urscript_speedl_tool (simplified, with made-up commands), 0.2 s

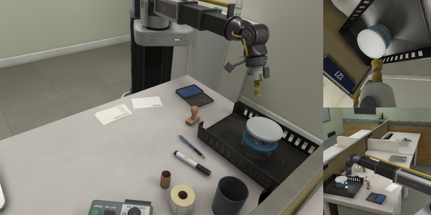R 344 410 644, 19 90 -40, -31 44 84, 40. Camera 599, 4 60 80, 100 -6 0

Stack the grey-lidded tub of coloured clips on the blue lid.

halt
